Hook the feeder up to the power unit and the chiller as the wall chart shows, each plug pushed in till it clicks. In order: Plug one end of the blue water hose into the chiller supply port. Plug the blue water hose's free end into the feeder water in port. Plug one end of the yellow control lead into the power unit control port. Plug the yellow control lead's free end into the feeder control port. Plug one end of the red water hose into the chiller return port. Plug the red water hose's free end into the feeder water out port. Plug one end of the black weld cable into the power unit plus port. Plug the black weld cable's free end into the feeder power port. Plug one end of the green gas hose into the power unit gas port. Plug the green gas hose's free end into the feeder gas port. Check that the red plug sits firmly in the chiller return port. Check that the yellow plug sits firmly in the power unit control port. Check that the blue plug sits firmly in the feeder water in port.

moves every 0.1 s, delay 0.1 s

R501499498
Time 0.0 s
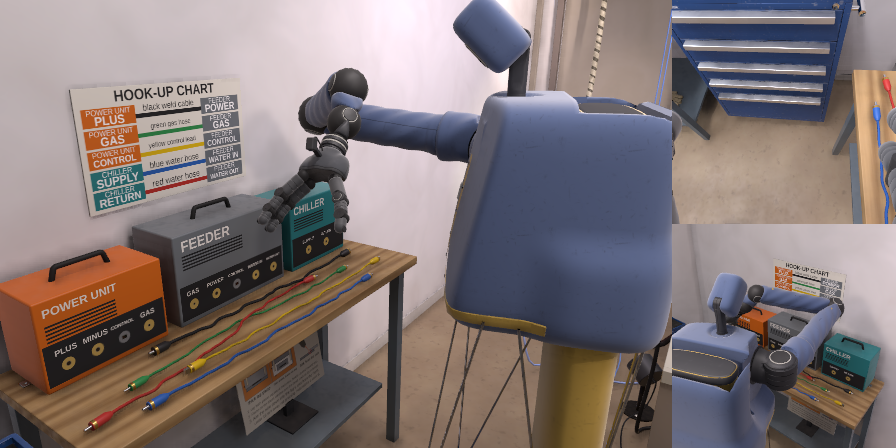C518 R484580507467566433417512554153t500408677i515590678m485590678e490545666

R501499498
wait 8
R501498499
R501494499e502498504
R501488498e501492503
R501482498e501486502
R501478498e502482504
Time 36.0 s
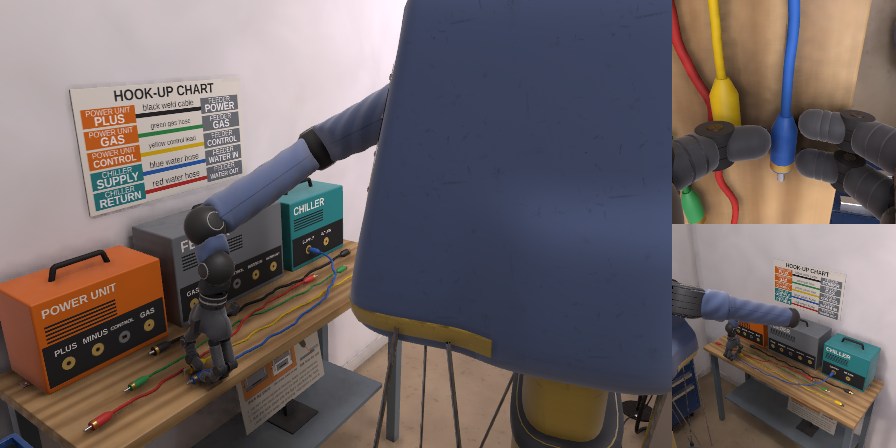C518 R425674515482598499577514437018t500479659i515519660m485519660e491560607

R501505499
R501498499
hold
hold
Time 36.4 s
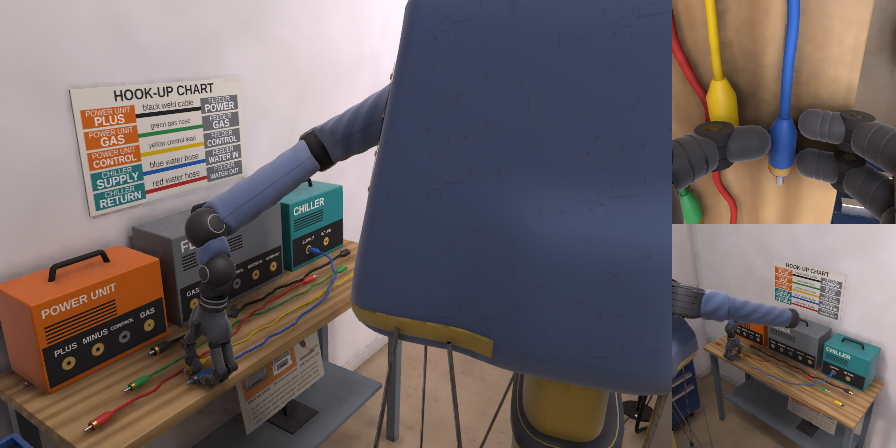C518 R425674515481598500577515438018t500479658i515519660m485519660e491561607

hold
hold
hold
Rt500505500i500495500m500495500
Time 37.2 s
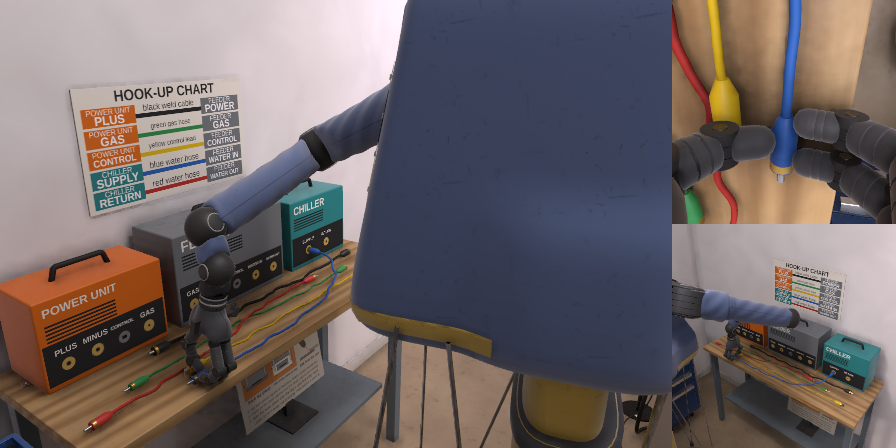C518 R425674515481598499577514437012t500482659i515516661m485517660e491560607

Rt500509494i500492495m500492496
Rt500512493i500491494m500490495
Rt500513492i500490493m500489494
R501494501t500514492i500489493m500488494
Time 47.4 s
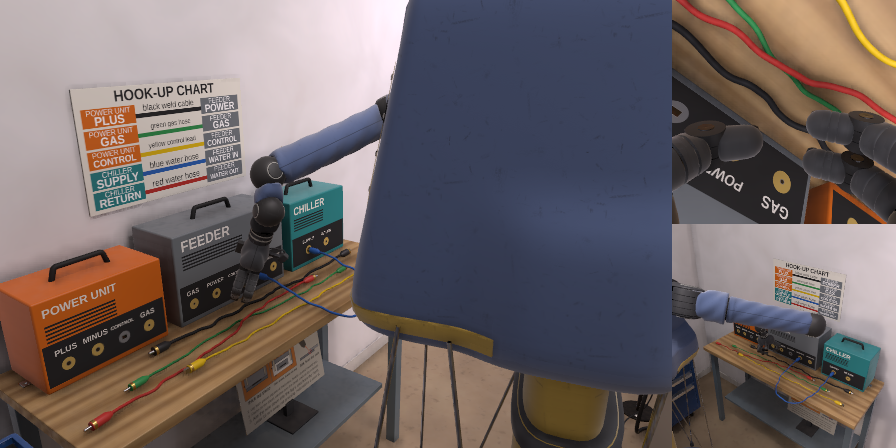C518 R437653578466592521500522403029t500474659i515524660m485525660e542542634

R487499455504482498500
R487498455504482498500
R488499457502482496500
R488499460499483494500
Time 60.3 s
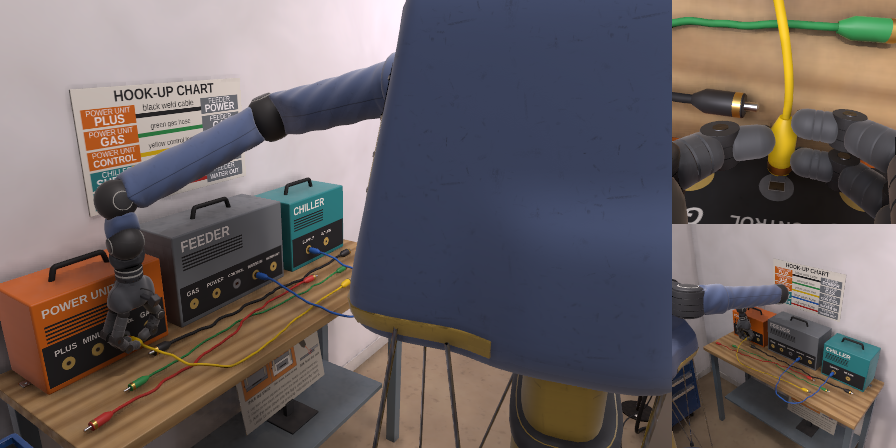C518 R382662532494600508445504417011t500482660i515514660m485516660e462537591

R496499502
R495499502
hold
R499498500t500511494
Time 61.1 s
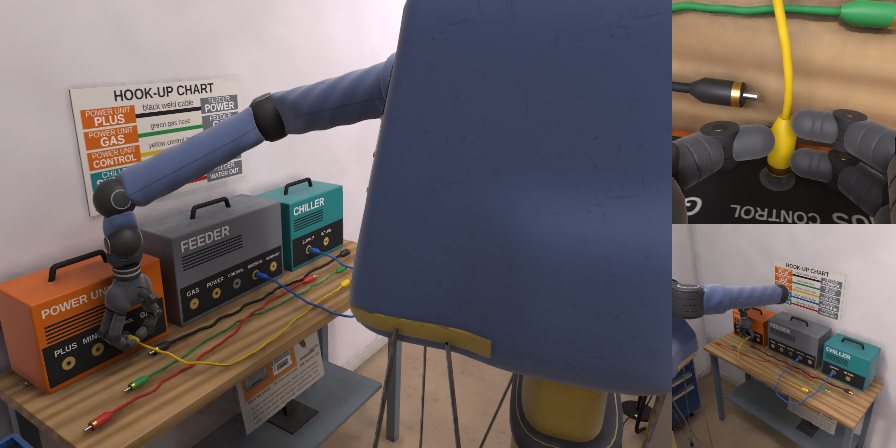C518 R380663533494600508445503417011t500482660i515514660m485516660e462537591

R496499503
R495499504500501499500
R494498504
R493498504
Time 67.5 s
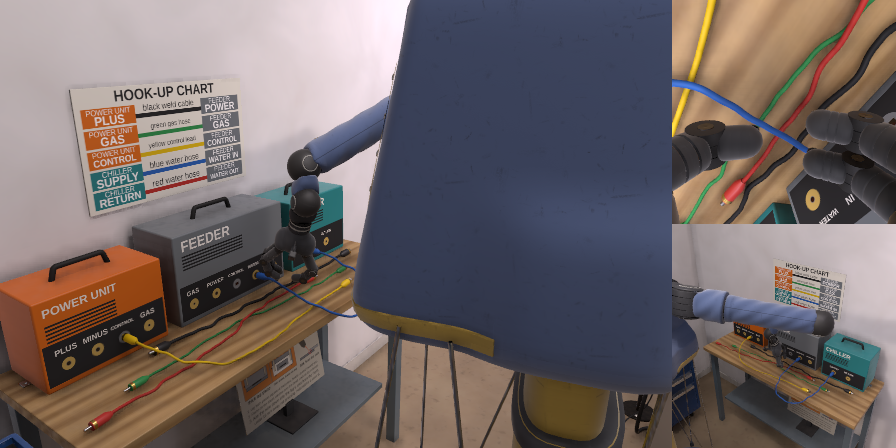C518 R468653602477593529404473510029t500473659i515524660m485525660e567527639

R529499525501516489500
R528499524502516488500
R529499524502516488500e485495501
R529498525502516488500e483487502
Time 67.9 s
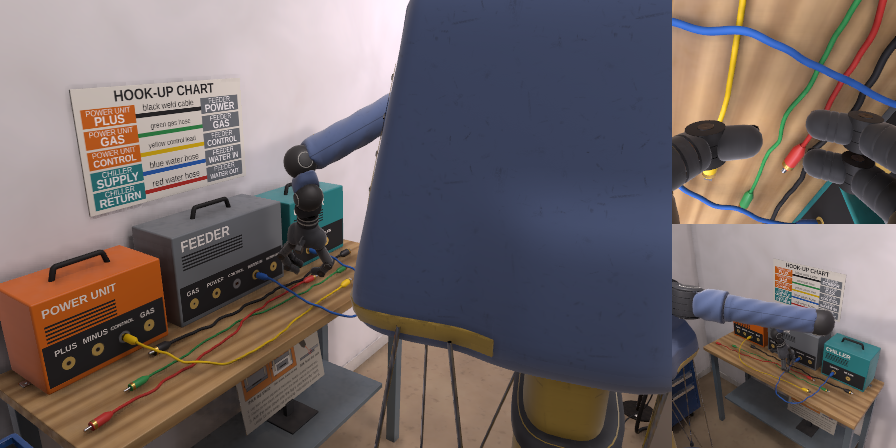C518 R481653614497594533406486532029t500473659i515524660m485525660e566526639

R530498526502516489500e483484501
R529498525502515490500e488483502
R528499524502514493500e493483501
R523498519502509496500
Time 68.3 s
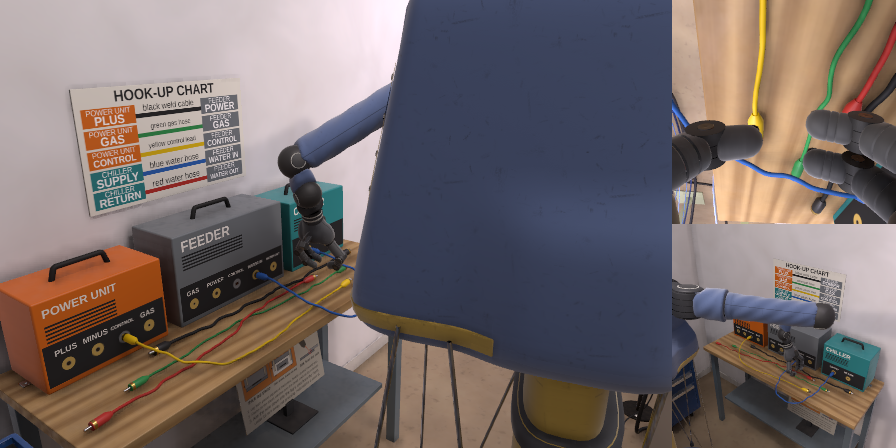C518 R494653625517593533415498552029t500473659i515524660m485525660e562520639

R517498514
R511498507501501498500
hold
hold
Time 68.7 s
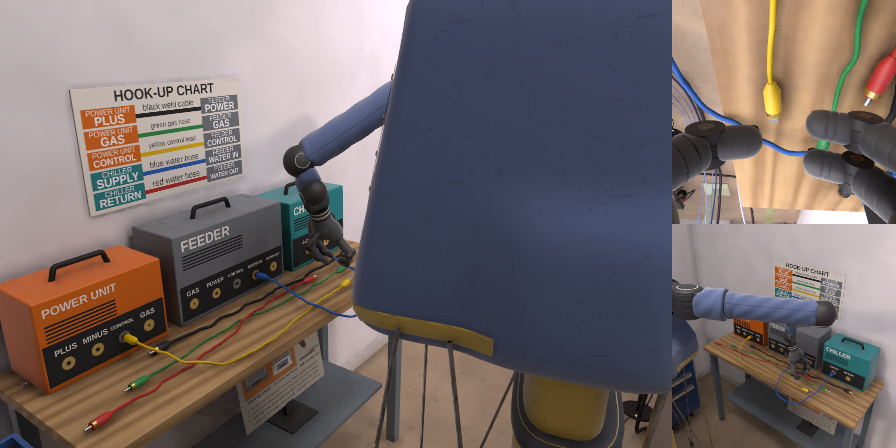C518 R502653632523592533419500559029t500473659i515524660m485525660e565517640

R502504500499499502500
R506510502498498505500
R511517504497496507500
R513520506496495509500
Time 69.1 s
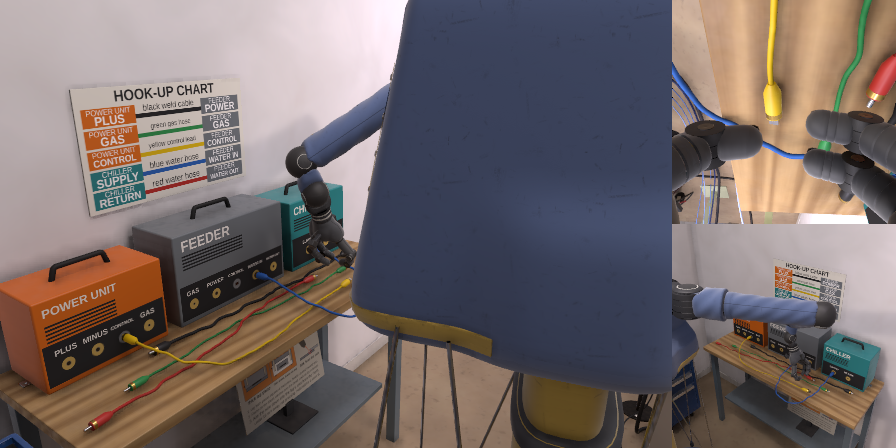C518 R502655632521593532419499558029t500473659i515524660m485525660e568517639

R513520507495495510500
R510517506495495510500
R507513504496496507500
R505508503498498505500
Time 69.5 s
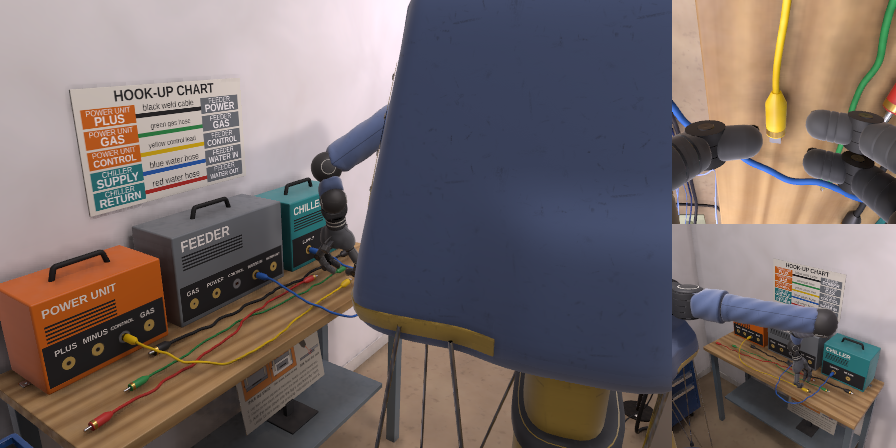C518 R507664635508596527415493553029t500473659i515524660m485525660e584518638

R502503500499499504500
hold
hold
R500498499
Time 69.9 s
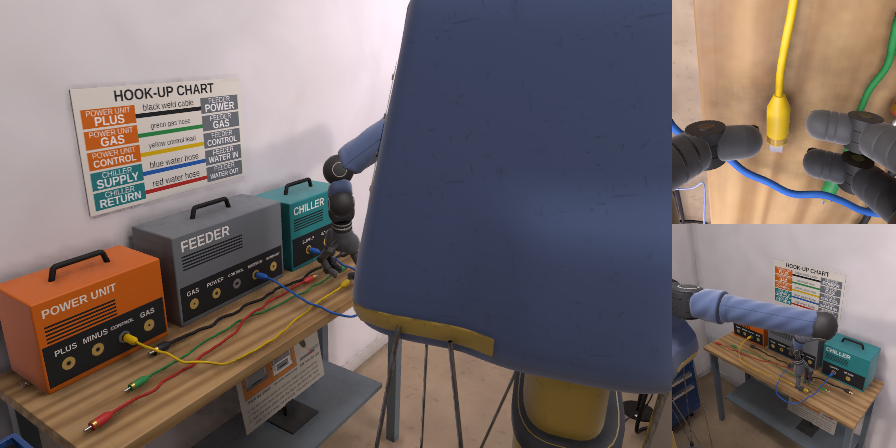C518 R508667636503597525415490551029t500473659i515524660m485525660e590518637

hold
R500500499
R501502499
R501503499500499500500
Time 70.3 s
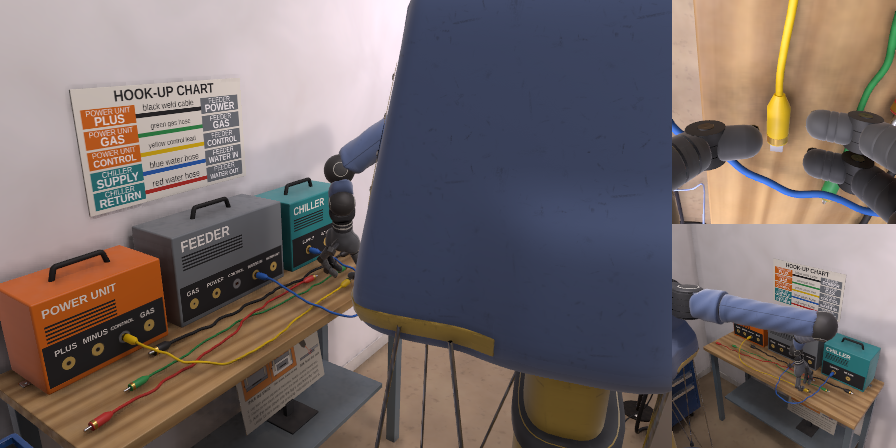C518 R508667636503597525415489551029t500473659i515524660m485525660e590518637

R501504499
R501504499
R501504499
R501504499
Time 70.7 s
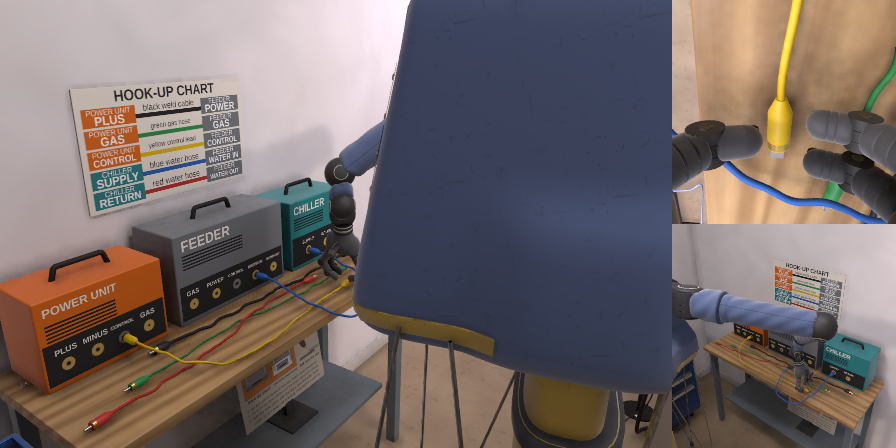C518 R508669636503597524414490550029t500473659i515524660m485525660e590518637

R501505499
R500505499
R500504499
R501504499
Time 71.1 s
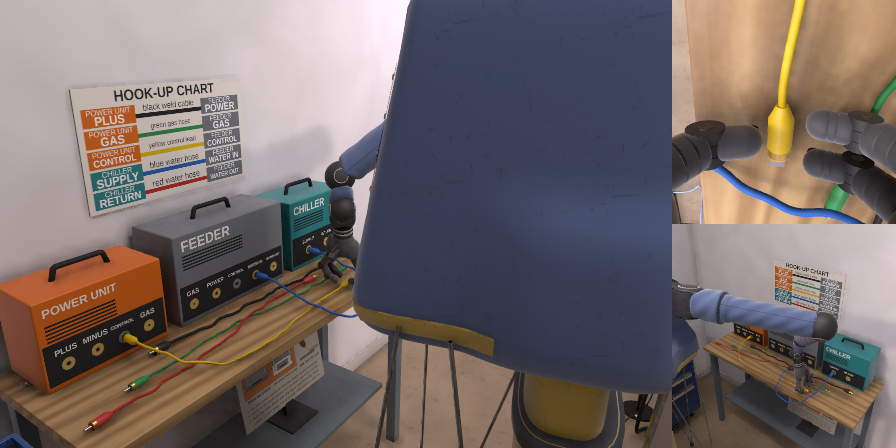C518 R508672636503597524414490550029t500473659i515524660m485525660e588519637

R501504498
R500504498
R500504498
R500504499
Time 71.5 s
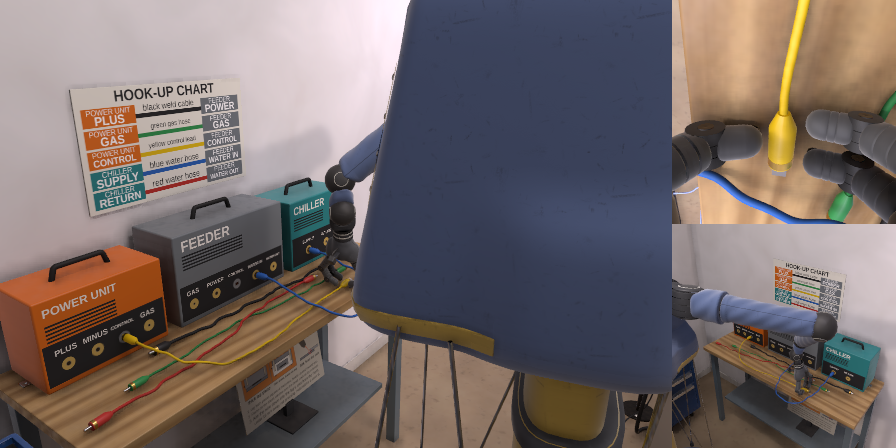C518 R508675636503597524414490550029t500473659i515524660m485525660e587520637

R501504499
R500497499t500500501
R500497499
hold
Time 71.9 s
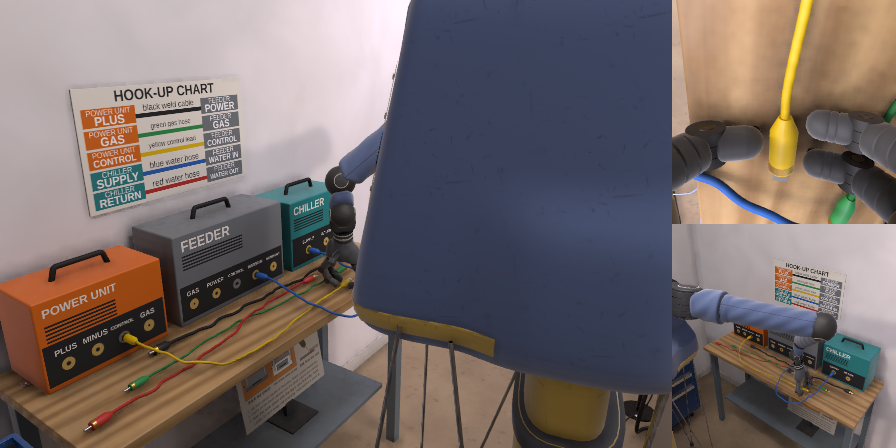C518 R508675636503597524414490550028t500474658i515524660m485525660e587520637

hold
hold
hold
Rt500505500i500495500m500495500
hold
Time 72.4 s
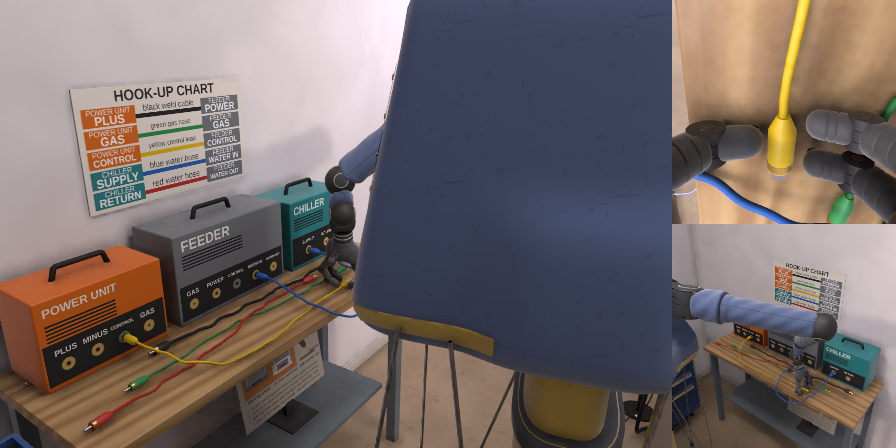C518 R508675636503597524414490550028t500474659i515524660m485525660e587520637

Ri500495500m500495500
Rt500503500i500495500m500495500
Rt500503500i500495500m500495500
Rt500503500i500495500m500495500
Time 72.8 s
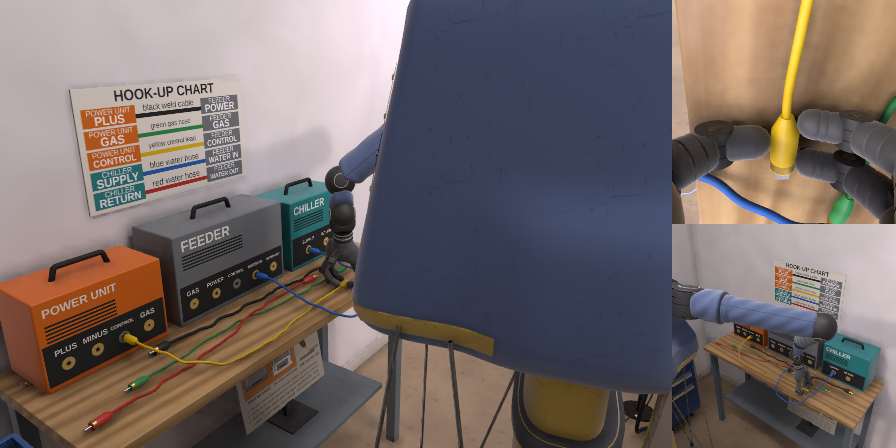C518 R508675636503597524414490550016t500479659i515518660m485518660e587520637

Rt500499500i500499500m500499500
Rt500504497i500496498m500497498
Rt500510494i500492496m500493496
Rt500514492i500489494m500490495
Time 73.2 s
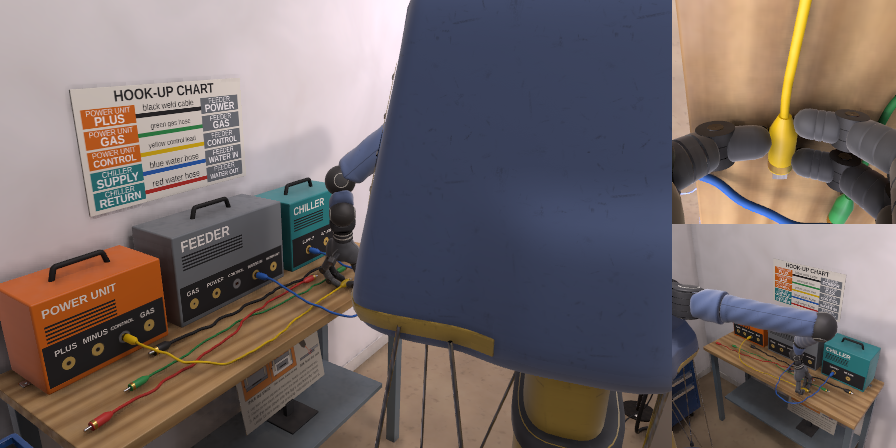C518 R508675636503597524414490550013t500480658i515516660m485516660e587520637

R500493498t500512493m500490495
R498484497t500513494i500488494m500488495
R496476496501496500500
R493471495502490501500
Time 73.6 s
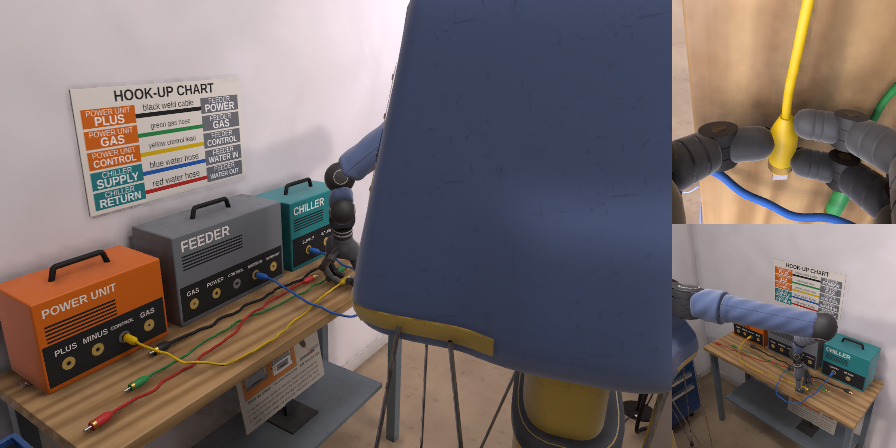C518 R508671635502597525414489550011t500482658i515515660m485516660e588520637

R490471493503485502500m500488494
R487473490504483503500
R484477489506483503500
R480480487506484504500
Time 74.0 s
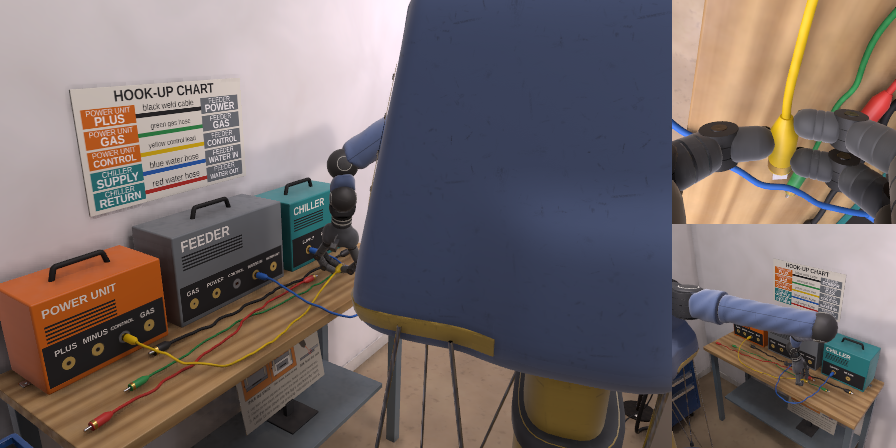C518 R503660633494596529406485530011t500482658i515515660m485516660e595517636

R477484485506484504500
R476487484507483503500
R473489483506482502500
R470491482504482500500
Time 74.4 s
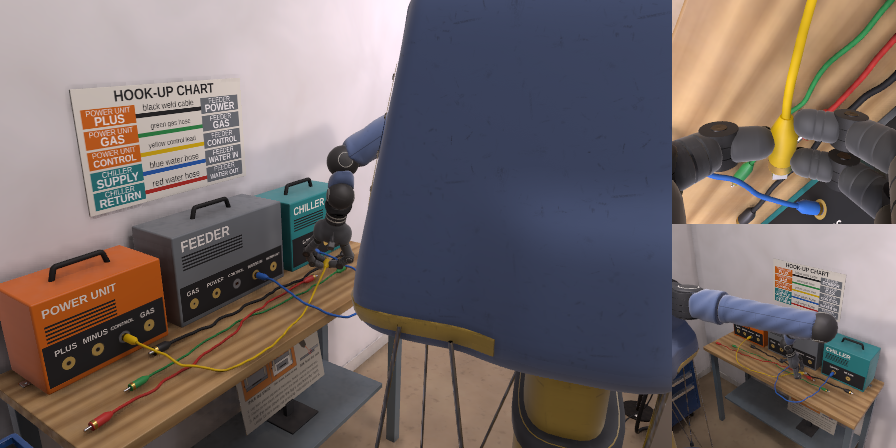C518 R493655627482592534402479504011t500482658i515515660m485516660e595516636

R469494481503482498500e475500504
R468497481503482497500e470501504
R467497481503482497500
R469498481503483496500
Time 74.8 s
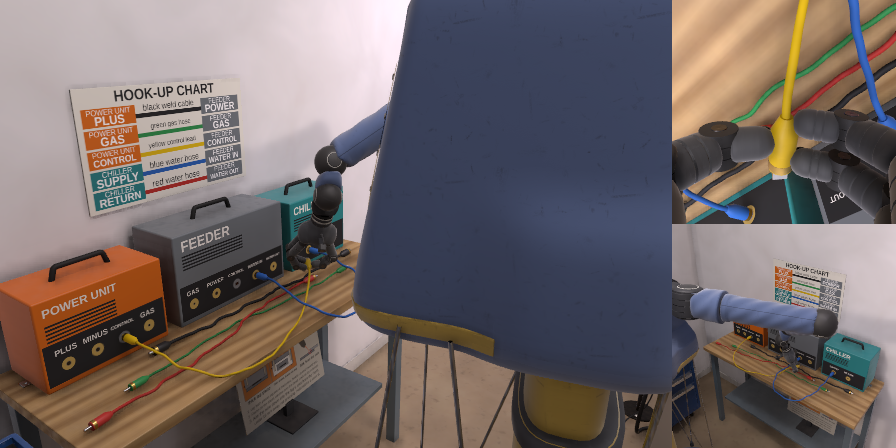C518 R479653620476591533404483478011t500482658i515515660m485516660e585517638

R468498481503483496500
R468498481503483496500
R468499482502483495500
R469500483501484493500e459499501
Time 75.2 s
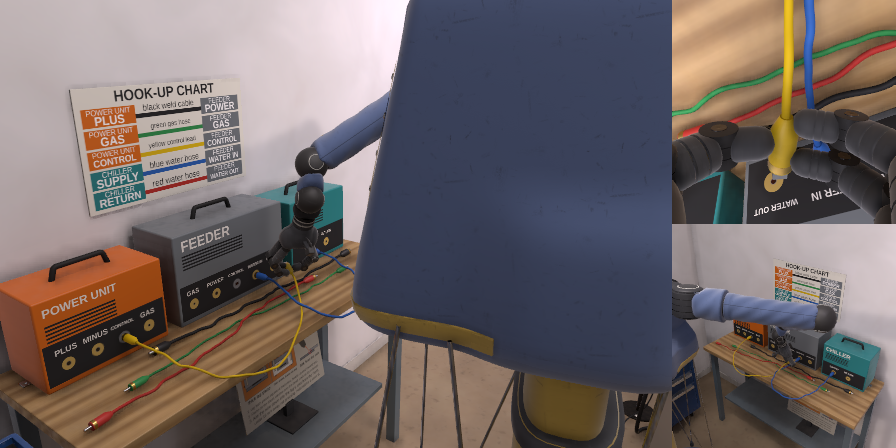C518 R465653613474592530412490454011t500482658i515515660m485516660e571519639

R469502485500484491500
R469503486499485489500
R470506488499486488500
R470508490499486489500
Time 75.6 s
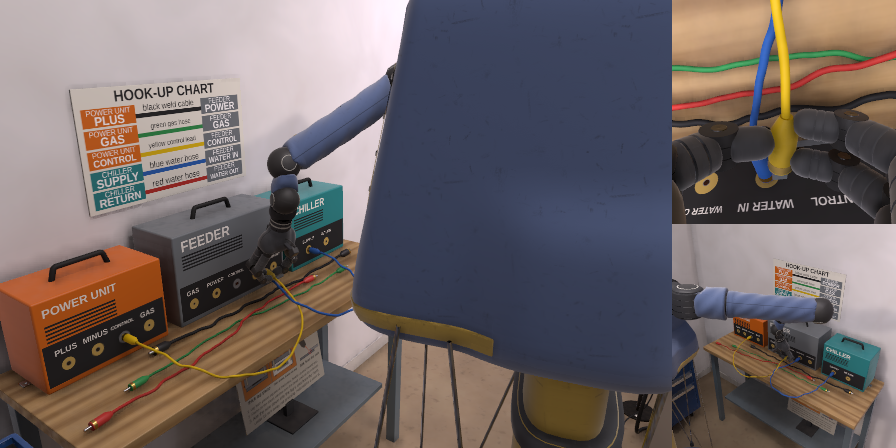C518 R452655607480595524424501435011t500482658i515515660m485516660e552519639

R472511493499486491500
R477513498500487494500
R484514501501490497500
R490513503
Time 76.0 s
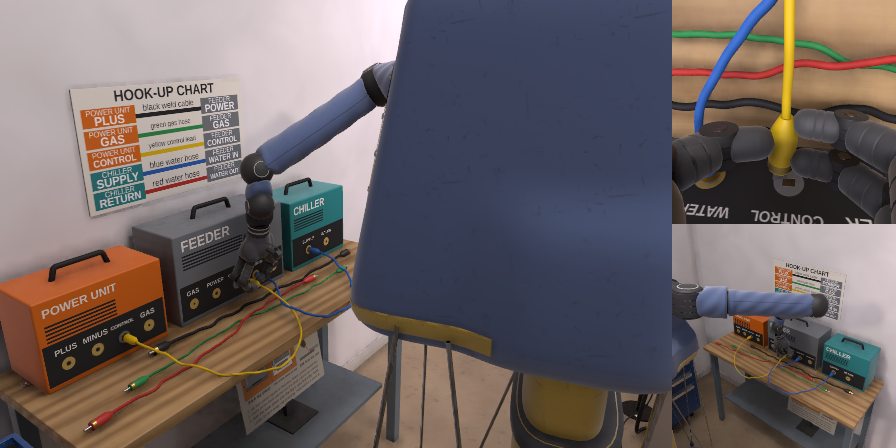C518 R442661606487597521439509421011t500482658i515515660m485516660e535521636

R494508502500499500500
R497503501500500500500
Rt500512494i500487493m500488493
R501498499
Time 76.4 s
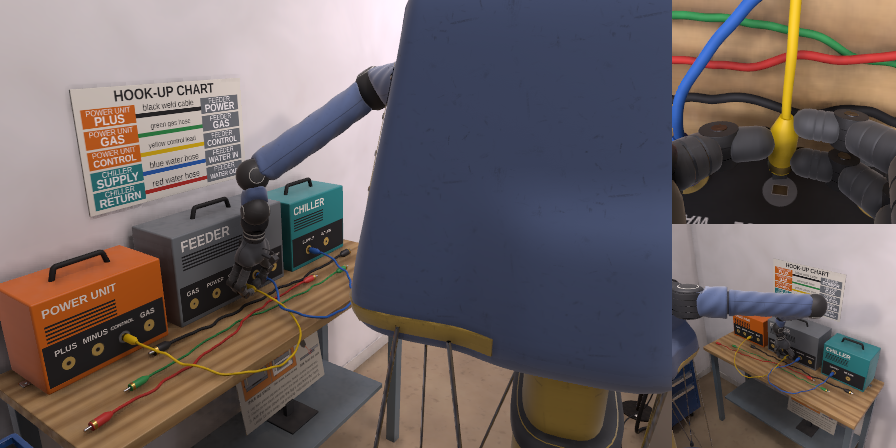C518 R439664607487597520441509420011t500482658i515515660m485516660e531523635

Re499497500
hold
hold
hold
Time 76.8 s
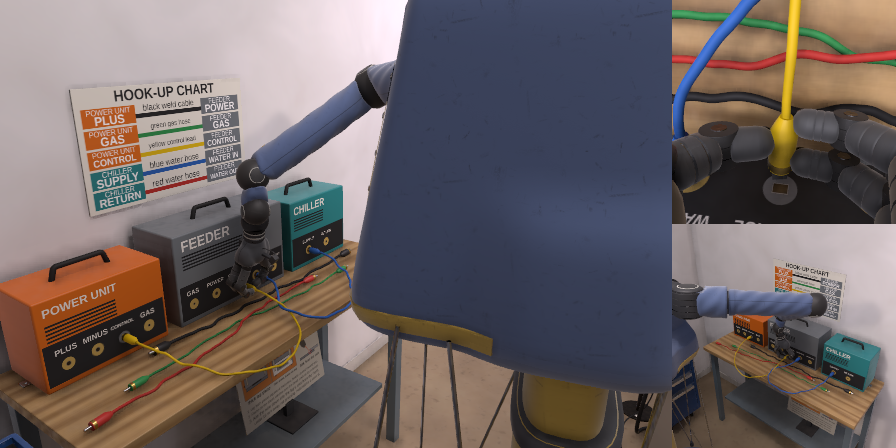C518 R439664607487597521441509420011t500482658i515515660m485516660e531522635

hold
R496498502498498501500
R492498504496497502500
R493498505
R495498502499499501500
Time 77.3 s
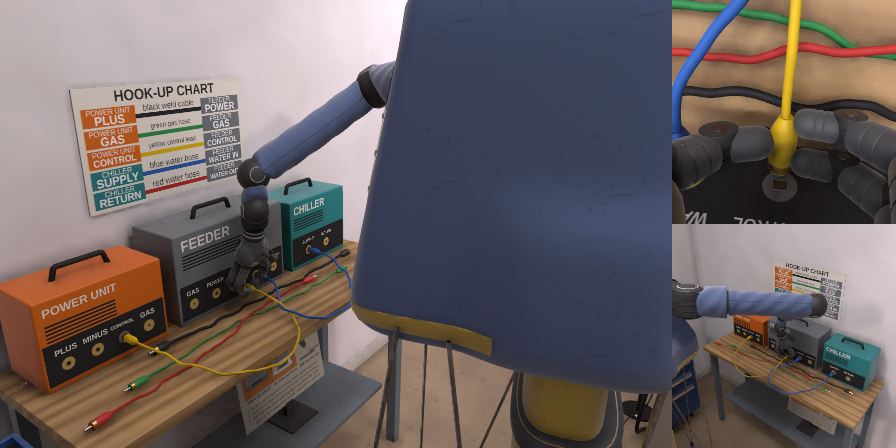C518 R438664608485597518442506419011t500482658i515515660m485516660e532522635

R495498502
R495498502
R497498501
R498498501
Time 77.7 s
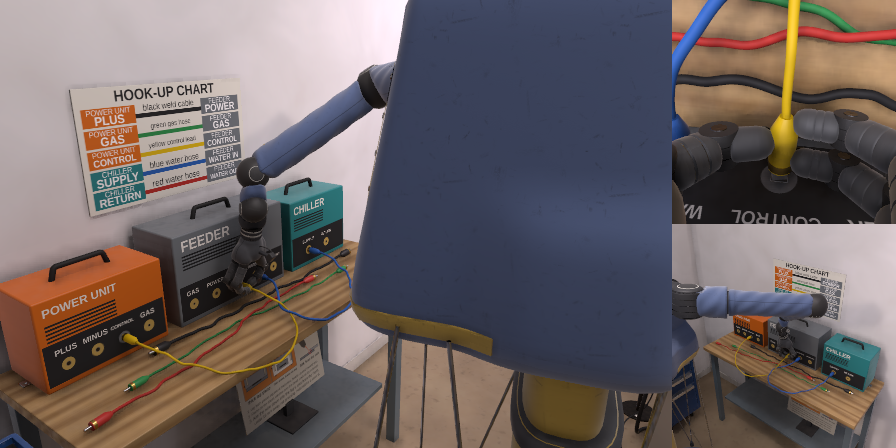C518 R436664609485597516443505418011t500482658i515515660m485516660e532522635

hold
hold
R499499500505500496500
R498499500508500494500
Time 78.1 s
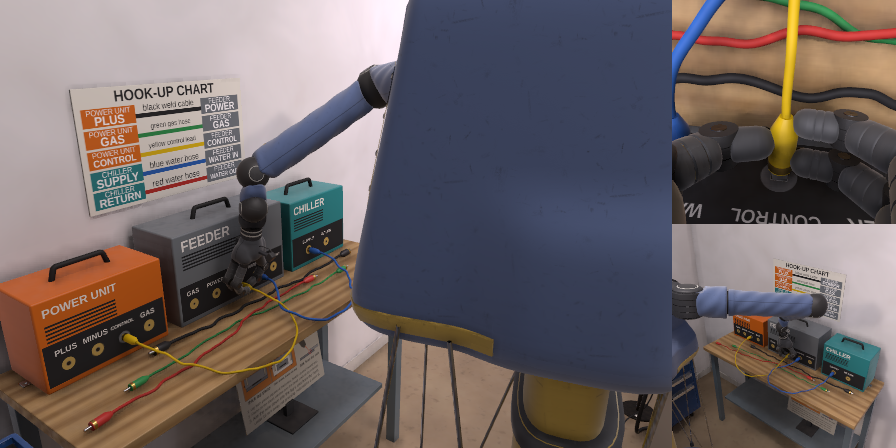C518 R436664609484597516443505418011t500482658i515515660m485516660e532522635

R498499500503500498500
R498498500494501505500
R500498502489501508500
R500498502489500508500
